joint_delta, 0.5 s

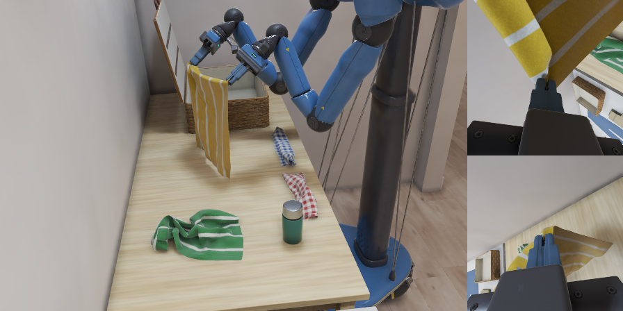R joints 8 21 133 27 -102 31, 582 -184 397, 75 35 -57, -6 -81 -58, 3. L joints -49 19 133 -62 -109 -106, 474 42 398, 78 37 -50, -62 49 -61, 3. Torso joints 716. Base. Camera 615 1393 926, -8 -85 -52, -99 13 -6

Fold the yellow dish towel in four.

R521522531536494524501 L470523521428523453503
